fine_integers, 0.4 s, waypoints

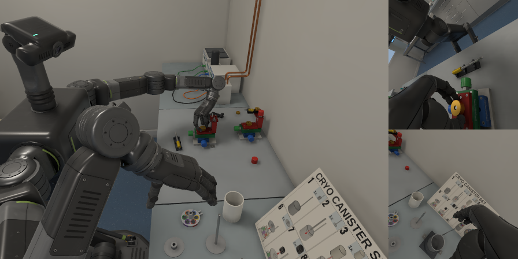R 383 -307 357, 0 0 -100, 98 20 0, 96, tips 15 -12 123, 21 106 124, 4 106 125, -13 107 122, -28 104 102. L 513 348 81, 13 -21 -97, 85 53 0, 30, tips 19 -26 124, 23 -71 125, 6 -70 125, -10 -40 61, -21 -39 55. Base. Camera 382 -626 746, 7 82 -57, 100 -8 2
38302,-30709,35707,-19831,-24326,-4,9600,1495,-1204,12306,2111,10566,12424,395,10633,12532,-1254,10669,12163,-2814,10436,10223,51269,34839,8111,14112,25584,-1785,2993,1900,-2557,12372,2350,-7053,12548,589,-7047,12531,-957,-4012,6089,-2122,-3919,5511,0,0,0

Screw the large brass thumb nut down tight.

38186,-30592,35770,-19841,-24338,-6,9600,1492,-1200,12307,2113,10562,12425,393,10631,12533,-1256,10666,12164,-2815,10434,10224,51068,35007,8307,3209,28778,-313,3233,1625,-2327,12468,2354,-7029,12542,588,-7096,12530,-958,-4071,6425,-2094,-3892,5807,6,-2,1
